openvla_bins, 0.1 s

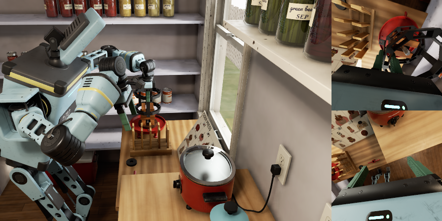R -130 32 1056, 25 87 43, -7 46 -89, 110. L -109 -71 1734, -2 89 46, -10 -46 88, 19. Base. Camera 1004, 1 -89 -46

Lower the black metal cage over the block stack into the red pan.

128 128 128 128 128 128 255 127 129 129 128 128 128 23 128 128 128
